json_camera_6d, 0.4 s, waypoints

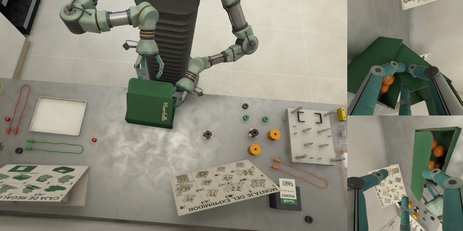R -115 -181 943, -4 90 44, 56 -34 75, 76, tips 0 -46 146, 40 23 147, -39 23 147. L 5 -53 1098, -49 87 -1, 40 21 -89, 1, tips 0 6 145, 7 -3 142, -10 -6 147. Base. Camera 1149, 2 -30 -95
{"right": {"position": [-0.115, -0.181, 0.943], "rotation": [-0.827, -0.275, 0.490, 0.561, -0.342, 0.754], "gripper": 0.076, "thumb": [0.000, -0.046, 0.146], "index": [0.040, 0.023, 0.147], "middle": [-0.039, 0.023, 0.147]}, "left": {"position": [0.005, -0.053, 1.098], "rotation": [0.773, 0.440, 0.457, 0.404, 0.214, -0.889], "gripper": 0.001, "thumb": [0.000, 0.006, 0.145], "index": [0.007, -0.003, 0.142], "middle": [-0.010, -0.006, 0.147]}, "base": [0.000, 0.000, 0.000]}

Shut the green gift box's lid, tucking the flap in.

{"right": {"position": [-0.109, -0.143, 0.952], "rotation": [-0.985, -0.157, 0.065, 0.152, -0.641, 0.752], "gripper": 0.077, "thumb": [0.000, -0.046, 0.146], "index": [0.041, 0.024, 0.147], "middle": [-0.040, 0.023, 0.147]}, "left": {"position": [0.005, -0.052, 1.099], "rotation": [0.773, 0.442, 0.455, 0.401, 0.215, -0.891], "gripper": 0.000, "thumb": [-0.001, -0.005, 0.139], "index": [-0.002, 0.001, 0.137], "middle": [0.009, 0.005, 0.135]}, "base": [0.000, 0.000, 0.000]}
